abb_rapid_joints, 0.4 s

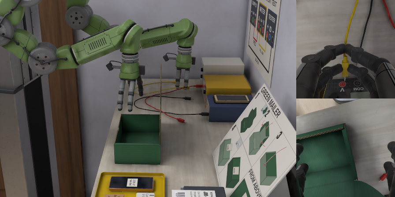R joints -22 -40 78 73 58 -145 -10, 382 -76 137, 0 0 -100, 0 100 0, 126, tips 18 -74 147, 18 74 147, -18 74 147, -18 -74 147. L joints 9 -1 48 57 51 -136 -41, 513 264 80, -5 0 -100, -12 99 0, 0, tips 19 3 146, 18 -5 148, -18 -11 146, -18 10 146. Torso joints 813. Base. Camera 788 -1403 719, -23 89 -38, 97 25 0
T_ROB_R: MoveAbsJ [-22.1,-39.5,78.2,72.9,57.9,-145.4,-10.0], vmax, fine, tool0;
T_ROB_R: g_MoveTo 126.1;
T_ROB_R: Set_thumb [18.4,-73.8,146.7];
T_ROB_R: Set_index [18.4,73.6,146.7];
T_ROB_R: Set_middle [-18.4,73.6,146.7];
T_ROB_R: Set_ring [-18.4,-73.6,146.7];
T_ROB_L: MoveAbsJ [8.5,-1.4,48.3,57.4,50.7,-136.0,-40.9], vmax, fine, tool0;
T_ROB_L: g_MoveTo 0.0;
T_ROB_L: Set_thumb [18.8,3.5,146.4];
T_ROB_L: Set_index [18.4,-5.4,147.7];
T_ROB_L: Set_middle [-18.4,-10.8,146.1];
T_ROB_L: Set_ring [-18.4,10.1,146.5];
Set_torso [813.1];
Set_base [0.0,0.0,0.0];

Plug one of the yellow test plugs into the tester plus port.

T_ROB_R: MoveAbsJ [-22.1,-39.6,78.2,73.0,58.0,-145.4,-9.9], vmax, fine, tool0;
T_ROB_L: MoveAbsJ [-0.4,11.5,38.3,47.3,43.6,-123.9,-35.6], vmax, fine, tool0;
T_ROB_L: g_MoveTo 0.1;
T_ROB_L: Set_thumb [18.7,-28.2,123.3];
T_ROB_L: Set_index [18.4,40.4,109.2];
T_ROB_L: Set_middle [-18.4,33.7,113.6];
T_ROB_L: Set_ring [-18.4,-34.6,112.7];
